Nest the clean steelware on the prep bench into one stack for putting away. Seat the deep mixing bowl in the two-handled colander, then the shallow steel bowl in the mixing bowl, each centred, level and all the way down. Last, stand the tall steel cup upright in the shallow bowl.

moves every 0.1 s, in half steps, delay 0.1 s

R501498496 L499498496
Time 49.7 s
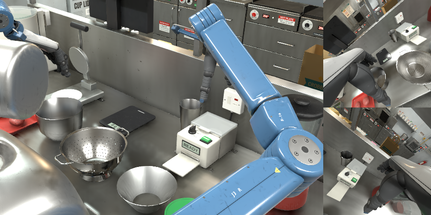C528 R551632525500600500567500574136t521485675i530648677m506649678r482650673l460647646e569617407 L403641558500600500433500426136t521515675i530352677m506351678r482350673l460353646e304651504

hold
Ri501500500m501500500r500485502l500497502 L501496496
Ri503500500m502500500r501441491l502469509 L501496496
Rm503500500r502417458l508424494
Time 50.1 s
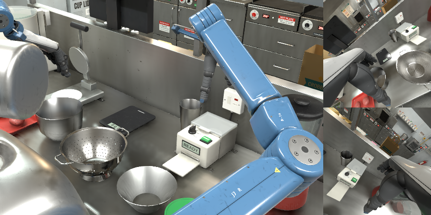C528 R551632525500600499567501574136t521485675i531648677m506649678r482638674l460644648e569617407 L403641558500600500433500426136t521515675i530352677m506351678r482350673l460353646e304651504

Ri502501500r503433425l510416454
Rr502471438l507450436
Rr501496469l501488452
Rr501500492l500500483
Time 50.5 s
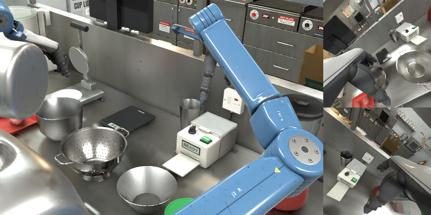C528 R551632525500600500567500574136t521484675i533648677m509649678r485556599l470553597e569617407 L403641558500600500433500426136t521515675i530352677m506351678r482350673l460353646e304651504

Rl500502494
Rr500500498l501501496
Rl501500497 Li501500500m501500500r500515502l500503502
Rl501500498 Li503500500m502500500r501559491l502531509
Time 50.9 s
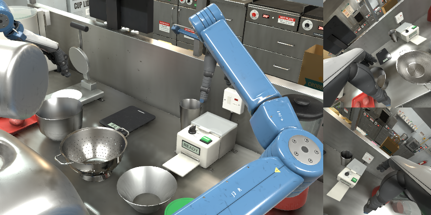C528 R551632525500600500567500574136t521484675i533648677m509649678r486557594l470555586e569617407 L403641558500600500433500426136t521515675i530352677m506351678r482351673l460353646e304651504

Li503500500m503500500r502583458l509576494
Lr503567425l510584454
Lr502528437l506551436
Lr501504469l501512453
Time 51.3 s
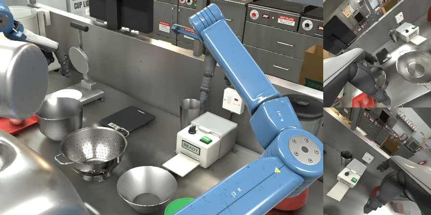C528 R551632525500600500567500574136t521484675i533648677m509649678r486557594l470555585e569617407 L403641558500600500433500426136t521516675i533352677m509351678r485443611l469444619e304651504

Lr501500493l500499483
Li501502501r501500497l501499493
L505504507500502502500t500496501i501507501m500504500r500500498l501499495
L512516523497508506500t500493502i500510501m500507500
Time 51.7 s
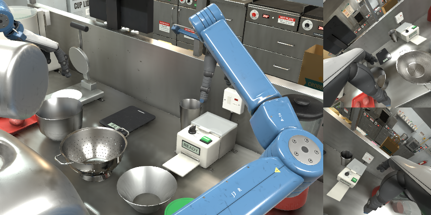C528 R551632525500600500567500574136t521484675i533648677m509649678r486557594l470555585e569617407 L403641558500600500433500426136t521516675i534353678m509351678r486443594l470445587e304651504

L517528538494512509500t500491501i500510500m500510500
L522536547494514511500t500490500i500509499m500510500
L522534547494512509500t500490500i500509500m500510500
L517530540497510507500t500490500i500510500m500510500
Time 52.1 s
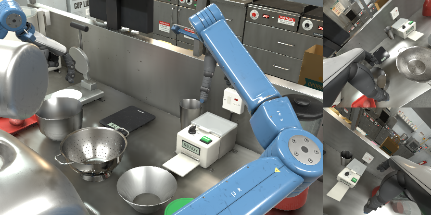C528 R551632526500600500567500574136t521484675i533648677m509649678r486557594l470555585e569617407 L407648566492600495427491433116t522503677i534368678m509364678r486443594l470445585e302638505

R499496494 L514524535497508504500t500490500i500510500m500511500e497374493
L516526536497510504500t500489500i500511500m500511500e513376498
L519528538497512506500t500490500i500510500m500511500e531376506
L522532543497512506500t500490500i500510500m500510500e549376511
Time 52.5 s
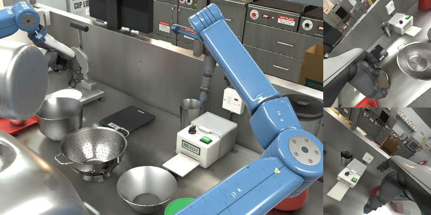C528 R550632525500600500567500574136t521484675i533648677m509649678r486557594l470555585e569617407 L409654574485598491423483439089t522490677i534381678m509378678r486443594l470445585e301610504

L526536548497512507500t500490500i500510500m500510500e572378520
L527538552497514507500t500490500i500505500m500510500e589390527
L527538552497514507500t500490500i500505500m500505500e600410533
L525540552497514507500t500497500i500504500m500505500e603436538
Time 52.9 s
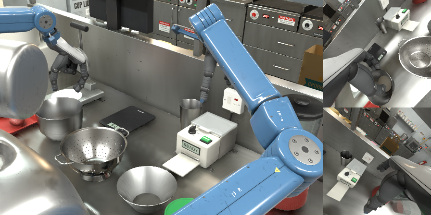C528 R551632525500600500567500574136t521484675i533648677m509649678r486557594l470555584e569617406 L414662584476596488419474448064t522477677i534392678m509391678r486443594l470445585e315584507

L525540552497514507500t500497500m500504500e599470545
L525540550496516509500t500497500m500502500
L525542550494516509500t499500500
L525542550494514509500t500498500m500501500
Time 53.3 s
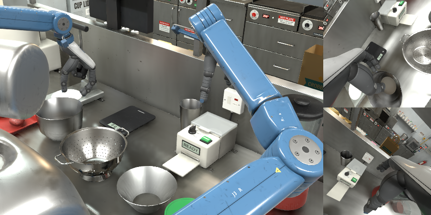C528 R551632525500600500567500574136t521484675i533648677m509649678r486557594l470555585e569617406 L418670595468594486416465459056t522473677i534395678m509395678r486443594l470445585e334576515

L527542550496514509500t500499500m500501500
L526540548496514509500
L523534539496514509500
L517526530497510506500
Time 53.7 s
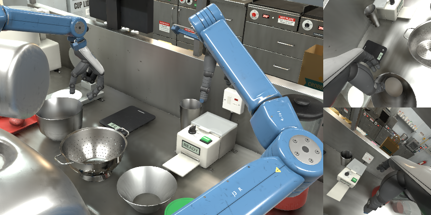C528 R551632525500600500567500574136t521484675i533648677m509649678r486557594l470555585e569617406 L422679606459590485415457469055t521472677i534395678m509395678r486443594l470445585e353580525

hold
L500502500502502500500
hold
L499496496
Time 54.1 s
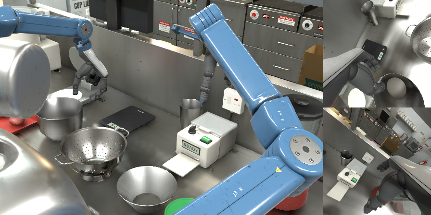C528 R550632525500600499567500574136t521484675i533648677m509649678r486557594l470555584e569617406 L424682609457589486415454473055t521472677i534395678m509395678r486443594l470445585e360584528

L498502498t500497500i500502500m500502500
L494522499t500494500i500506500m500506500
L488544498t500491500i500509500m500509500
L484554497t500489500i500510500m500510500
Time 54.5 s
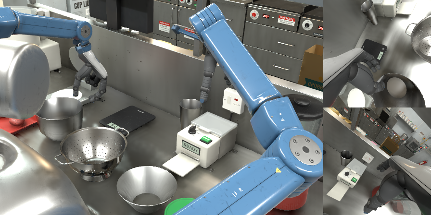C528 R551632525500600500567501574136t521484675i533648677m509649678r486557594l470555585e569617406 L423685609457589486415455473046t522468677i534400678m509400678r486443594l470445585e360584528

L487550495t500489500i500510500m500510500
L491542494t500495498i500503499m500503499r500500499
L497530495t500501500i500501500m500501500r500500501
L499514496t500499500i500502500m500502500r500500501
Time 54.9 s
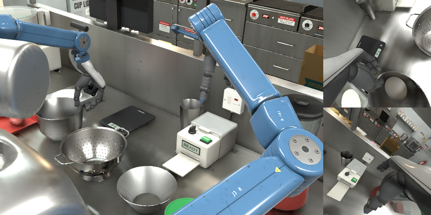C528 R550632525500600499567500574136t521484675i533648677m509649678r486557594l470555585e569617406 L421695609457589486415454473026t522457676i534409677m509409677r486443593l470445584e359589529

Lt500494498i499503499m500503499r500500499l500500499
Lt499500500i500501500m501500500r500500499l501500500
Lt500500501i500501501m500501501
L501496496502500500500t501492498i500504499m500504499r500499499l500500499
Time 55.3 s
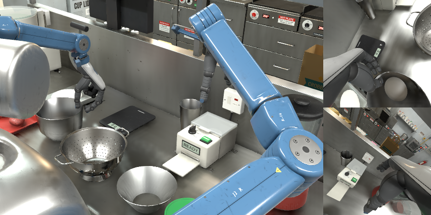C528 R551632525500600500567500574136t521484675i533648677m509649678r486557594l470555584e569617406 L421697609457589486415455473023t521455676i533411678m509411677r486443593l470445584e359590530

Lt500501500i500501500m500501500r500500501l500500501
Lt500500501i500502500m500502500r500500501l500500501
L499496496t499501502i501502501m500503501
Li500504500m500504500
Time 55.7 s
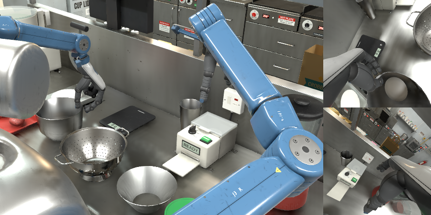C528 R551632525500600500567501574136t521484675i533648677m509649678r486557594l470555584e569617406 L421697609457589487415455472018t521454677i534414678m509414678r486443594l470445585e359590530

Lt500494500i500505500m500505500
Lt500494500i500505500m500505500
Lt500494500i500505500m500505500
Lt500495500i500505500m500505500
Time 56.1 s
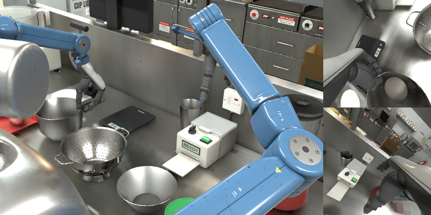C528 R550632525500600500567500574136t521484675i533648677m509649678r486557594l470555585e569617406 L421697609457589487415455472006t521448677i534421678m509421678r486443594l470445585e359590530

Lt500500499i500505500m500505500
Lt500495499i500502500m500501500
Lt502481494i498507497m499506497r500500497l501499498
Lt503468488i497513494m499511493r500500496l501499496
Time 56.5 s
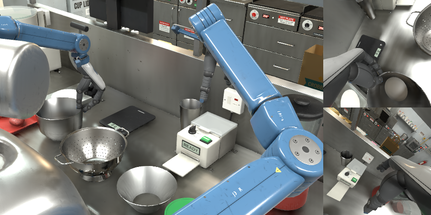C528 R551632525500600500567500574136t521484675i533648677m509649678r486557594l470555585e569617406 L421697609457589487415455472001t522446677i534423678m509425677r486443593l470444584e359590530

Lt504463483i496517492m499515491r500500496
Lr500500496l501499496
Li495518492m498516491r500500496l501499497
Lt504465485r500499496l501499497
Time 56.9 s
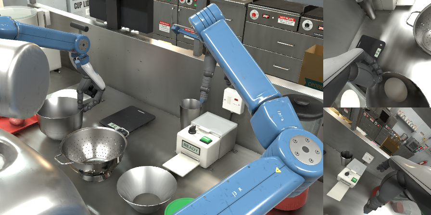C528 R551632525500600499567501574136t521484675i533648677m509649678r486557594l470555585e569617406 L421697609457589487415455472000t522443676i534424678m510424677r486443588l470443579e358590530

Lr500499496l500499497
hold
Lr500499496l500499497
hold
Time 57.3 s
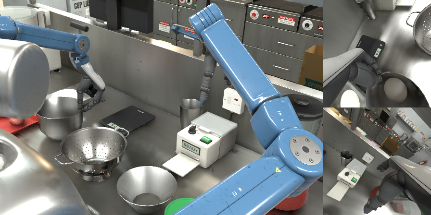C528 R551632525500600500567500574136t521484675i533648677m509649678r486557594l470555585e569617406 L421697609457590487415455472000t521443676i532423678m507424677r486442584l470442576e358590530

L499492494r499499497l500499497e522500504
L497490493
Lr499498498
hold
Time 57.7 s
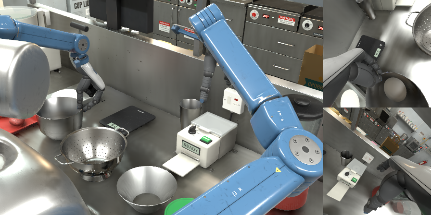C528 R551632525500600499567501574136t521484675i533648677m509649678r486557594l470555584e569617406 L420697609457590487415455472000t521443676i532423678m507424677r486441580l469441573e358589529

hold
L503474496
L503454494499498504500
L506432491
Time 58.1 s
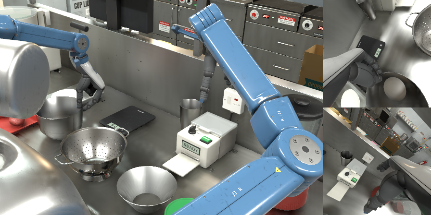C528 R550632526500600499567501574136t521484675i533648677m509649678r486557594l470555585e569617406 L421694609458590487415456472000t521444676i532423678m507424677r486440580l469441572e358588529

L509418483499496506500
L517402477499494506500
L522396468499492506500e527452487
L531398455497490506500t504465485r500499499e526448481
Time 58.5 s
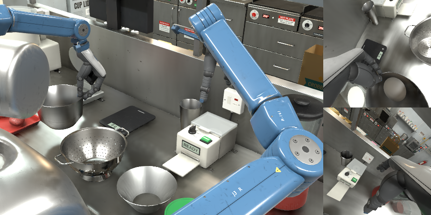C528 R550632525500600499567501574136t521484675i533648677m509649678r486557594l470555585e569617406 L423678606457589485416455469000t521444676i532424678m507424677r486440580l469441572e357582526

L539406444497490506500e528450481
L550426430497490504500e528454483
L558450419497490504500
L564474410497490506500
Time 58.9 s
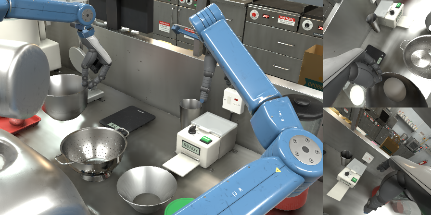C528 R551632525500600499567501574136t521484675i533648677m509649678r486557594l470555584e569617406 L432662595458589482419455464000t521444676i532424678m507424677r486439579l469441572e356570521

L566488409497490506500e532478494
L569494407497490504500e529488499
L567496407498492502500e528490501
L565496406498492502500e529498506
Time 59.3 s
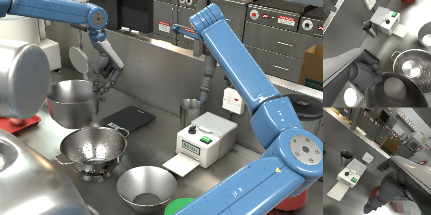C528 R551632525500600499567501574136t521484675i533648677m509649678r486557594l470555585e569617407 L446661576458588479422453458000t521444676i532424678m507424677r486439579l469441572e358564517

L565496406497490504500e533500506
L564496410497490504500e534510513
L560496418498490502500e539504511
L547496436498492502500e532510512
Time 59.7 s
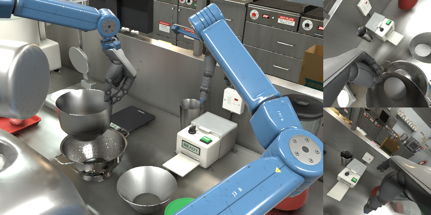C528 R550632525500600499567501574136t521484675i533648677m509649678r486557594l470555584e569617407 L459661558459588476425453453000t521444676i532424678m507424677r486439579l469441572e361562517

L533496453e526516515
L515496474498498502500e519520516
hold
Lt503465485m500516492
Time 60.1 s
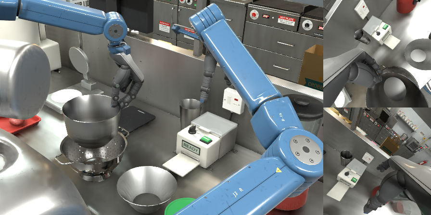C528 R551632525500600499567501574136t521484675i533648677m509649678r486557594l470555584e569617407 L465661551460588475427453451000t521444676i532424678m507424677r486439579l469441572e364564518

hold
L501496496497500504500
L501510494
L500530492
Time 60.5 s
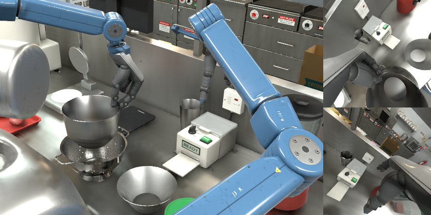C528 R550632525500600500567500574136t521484675i533648677m509649678r486557594l470555585e569617407 L465661551460588474427452451000t520444676i532424678m507424677r486439579l469441572e363564519

L498556491500500502500
L497574493502500500500
L497578493
L499570494
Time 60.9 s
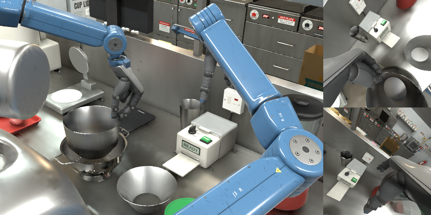C528 R551632525500600499567501574136t521484675i533648677m509649678r486557594l470555584e569617407 L464674550460588475427453451000t520444677i532424678m507424677r486439579l469441572e365567521

L499556494
L499538496
L499524496
L499516496
